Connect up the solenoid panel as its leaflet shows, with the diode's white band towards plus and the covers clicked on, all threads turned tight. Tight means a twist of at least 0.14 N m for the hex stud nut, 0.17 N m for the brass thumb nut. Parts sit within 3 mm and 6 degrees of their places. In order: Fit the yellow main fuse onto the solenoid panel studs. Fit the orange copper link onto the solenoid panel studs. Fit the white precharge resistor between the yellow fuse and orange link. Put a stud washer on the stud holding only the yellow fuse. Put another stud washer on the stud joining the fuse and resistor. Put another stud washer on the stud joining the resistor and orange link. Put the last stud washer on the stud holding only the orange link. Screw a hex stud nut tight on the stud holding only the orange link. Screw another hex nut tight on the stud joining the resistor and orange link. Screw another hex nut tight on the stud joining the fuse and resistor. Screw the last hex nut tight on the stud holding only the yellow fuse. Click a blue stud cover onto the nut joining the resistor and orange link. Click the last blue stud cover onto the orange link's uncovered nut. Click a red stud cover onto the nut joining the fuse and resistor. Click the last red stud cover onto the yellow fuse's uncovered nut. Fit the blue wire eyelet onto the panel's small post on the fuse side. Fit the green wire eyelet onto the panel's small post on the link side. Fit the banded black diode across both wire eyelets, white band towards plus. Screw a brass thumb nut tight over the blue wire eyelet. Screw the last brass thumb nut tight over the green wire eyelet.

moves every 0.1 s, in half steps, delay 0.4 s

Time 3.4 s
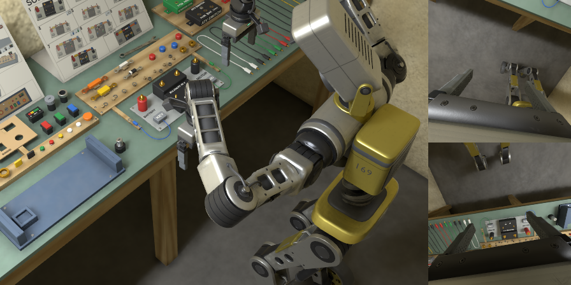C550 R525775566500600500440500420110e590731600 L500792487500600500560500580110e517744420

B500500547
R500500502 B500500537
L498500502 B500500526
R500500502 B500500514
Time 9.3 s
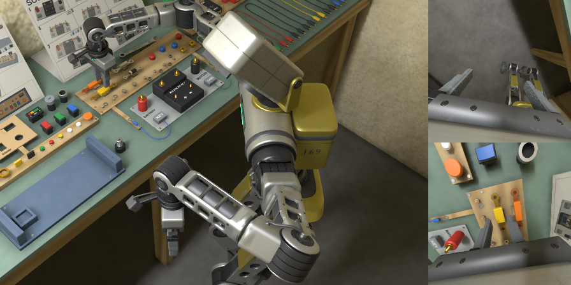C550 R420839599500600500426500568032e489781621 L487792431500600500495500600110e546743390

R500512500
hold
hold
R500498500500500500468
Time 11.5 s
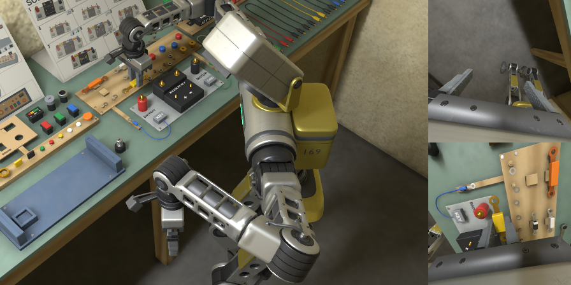C550 R450832594499600500426499567021e510779636 L487792431500600500495500600110e546743390

hold
R500500500
R500502500
R500512500
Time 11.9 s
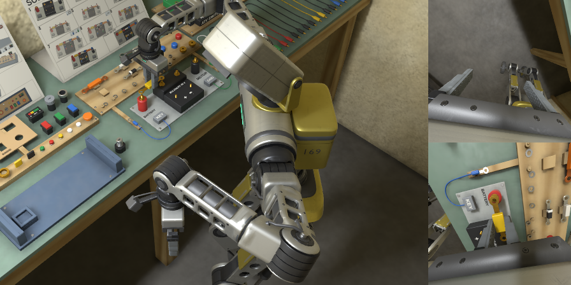C550 R461832592500600500426500567021e517778638 L487792431500600500495500600110e546743390

R500522500
R500522500
R500518500
R500516500
R500514500
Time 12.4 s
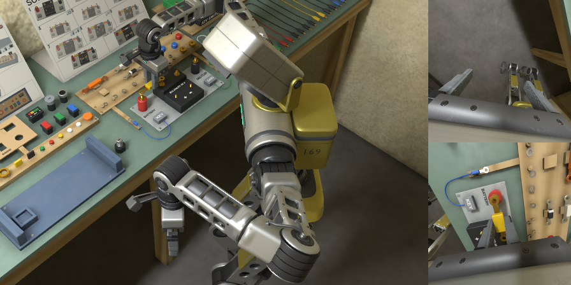C550 R461833592500600500426500567021e517779638 L487792431500600500495500600110e546743390

R500508500
hold
hold
R500502500500500500510
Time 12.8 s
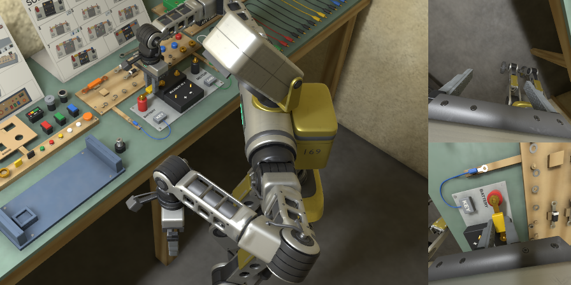C550 R461837592500600500426500567021e517779638 L487792431500600500495500600110e546743390

hold
hold
hold
R500488500
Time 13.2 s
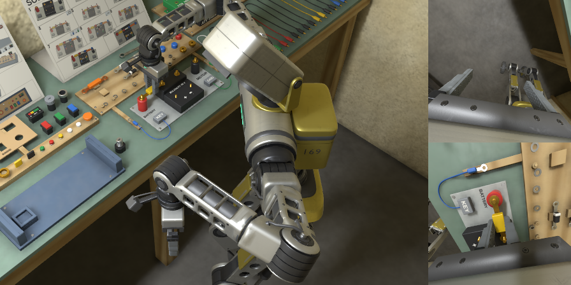C550 R461838592500600500426500567021e517780638 L487792431500600500495500600110e546743390

R500468500
R477464508
R436480520
R407500526e440496477
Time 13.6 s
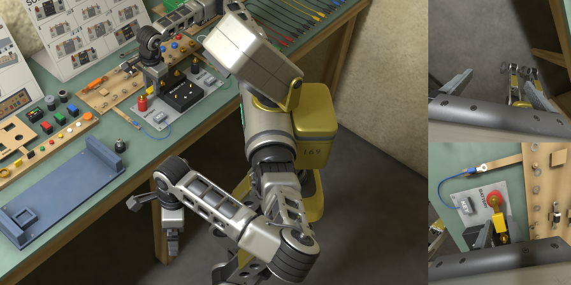C550 R461838592500600500426500567031e517780638 L487792431500600500495500600110e546743390

R397514530e439502471
R397520530e438508467
R397528530
R398530532
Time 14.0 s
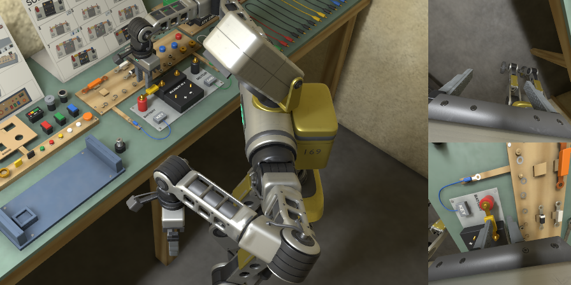C550 R452833595500600500426500567031e513779637 L487792431500600500495500600110e546743390

R400530532
R411526528
R430520521
R455512513
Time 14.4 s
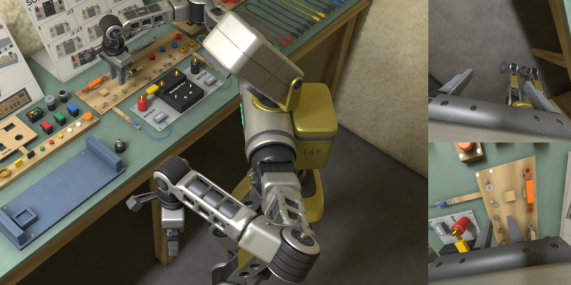C550 R429838602501600500426501567031e498780629 L487792431500600500495500600110e546743390

hold
R496502503
hold
R500502500
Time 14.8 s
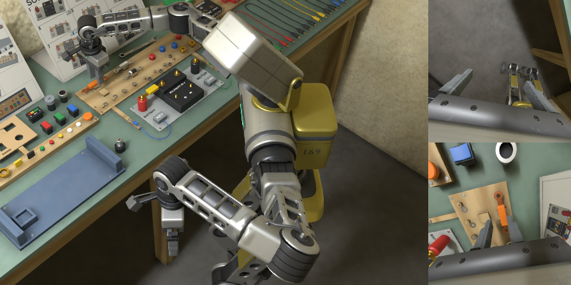C550 R412842607501600500426501567031e484783617 L487792431500600500495500600110e546743390

hold
R500502500500500500495
R500510500
R500520500
R500522500
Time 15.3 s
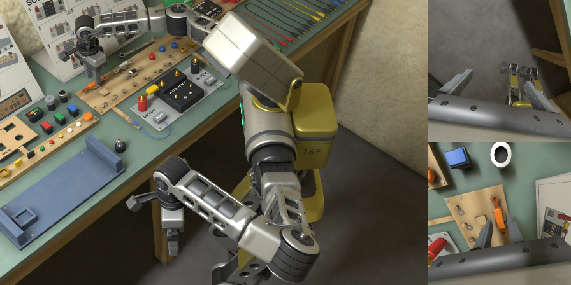C550 R411843607500600500426500567031e483783615 L487792431500600500495500600110e546743390

R500518500
R500510500
R500504500
hold
